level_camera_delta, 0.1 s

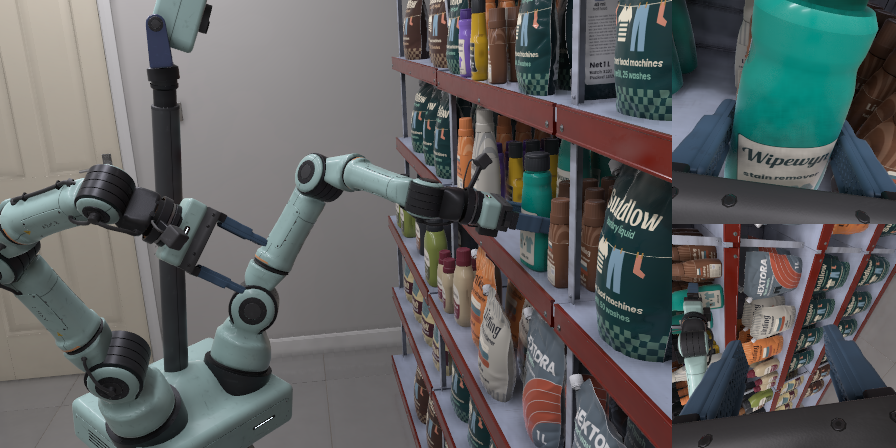R -158 327 986, 77 59 26, -47 79 -39, 66. L 357 375 1265, 97 26 3, 3 0 -100, 79. Camera 1558, -2 27 96, 100 7 0

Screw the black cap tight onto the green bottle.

R500500500 L500498500500500500490
